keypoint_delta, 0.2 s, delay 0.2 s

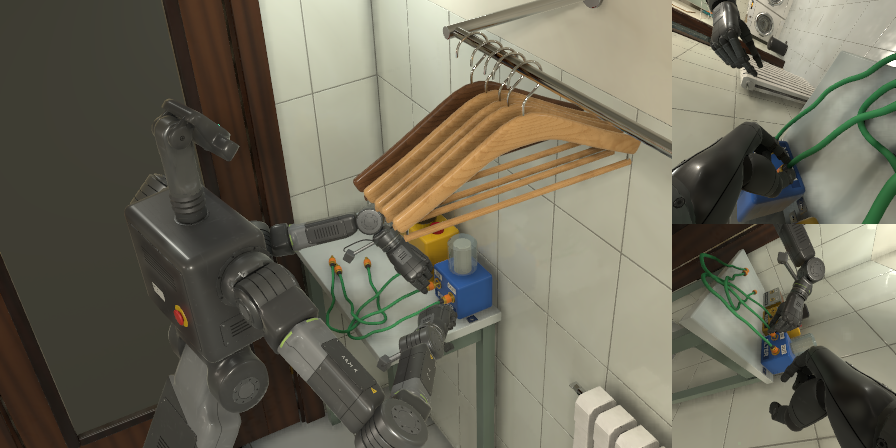R 119 1253 1358, 48 80 35, -15 -32 93, 19, tips 15 23 124, 15 71 125, 6 44 74, -10 40 66, -21 39 60. L 84 1297 1593, 42 89 21, -44 0 90, 0, tips 16 -36 124, 17 -57 125, 6 -45 63, -10 -43 56, -22 -42 51. Base. Camera 2163, -6 56 83, 99 10 0

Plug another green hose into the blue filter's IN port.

R499500500t500500500i500500500m500500500r500500500l500500500 L478519499561458511557458509t501483494i502515494m500500500r500501500l501500500 B500500500
